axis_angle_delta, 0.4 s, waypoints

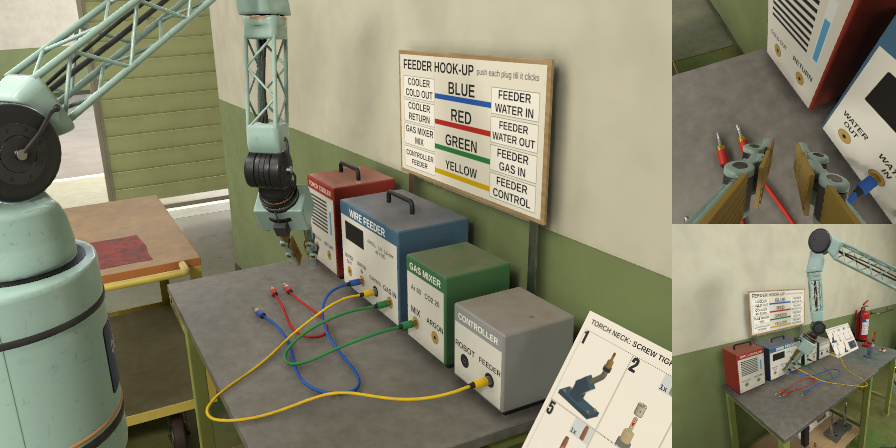R 650 430 128, 36 45 -82, 80 -60 2, 28. Camera 117 -1075 726, 37 88 -31, 92 -40 -5

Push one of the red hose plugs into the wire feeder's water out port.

position: -2.4 4.1 -1.6; rotation: 0.04 0.02 1.00 27.0
